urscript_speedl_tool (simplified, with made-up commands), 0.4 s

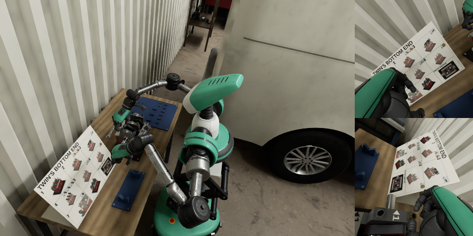R -205 928 962, 0 100 2, -60 1 -80, 8, tips 18 30 106, 18 63 108, 7 43 73, -10 40 64, -21 39 59. L -140 830 645, 0 100 -1, 97 0 -24, 22, tips 15 -21 124, 15 -72 125, 6 -43 74, -10 -40 66, -21 -39 60. Base. Camera 1112, 9 63 77, 99 -14 0

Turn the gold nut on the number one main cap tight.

right: speedl(in_tool([0.004, 0.004, 0.012, 0.00, -0.01, -2.07]), a=5)
right: rq_move(235)
right: set_thumb([0.000, 0.000, 0.000])
right: set_index([0.000, 0.000, 0.000])
right: set_middle([0.000, 0.001, 0.003])
right: set_ring([0.000, 0.000, 0.002])
right: set_little([0.000, 0.000, 0.000])
left: speedl(in_tool([0.000, 0.000, 0.000, 0.00, 0.00, 0.00]), a=5)
left: rq_move(196)
left: set_thumb([0.000, 0.000, 0.000])
left: set_index([0.000, 0.000, 0.000])
left: set_middle([0.000, 0.000, 0.000])
left: set_ring([0.000, 0.000, 0.000])
left: set_little([0.000, 0.000, 0.000])
set_base([0.000, 0.000, 0.000])
